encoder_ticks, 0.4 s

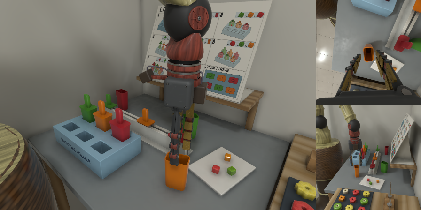R joints 37 4 40 104 0 31 40, 396 -271 118, 0 0 -100, 97 24 0, 51. Torso joints 244. Camera 74 -431 394, 75 51 -42, 57 -82 1
2464,2097,2506,3235,2046,2401,2503,51,244

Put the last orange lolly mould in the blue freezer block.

2464,2126,2526,3223,2045,2362,2503,51,244
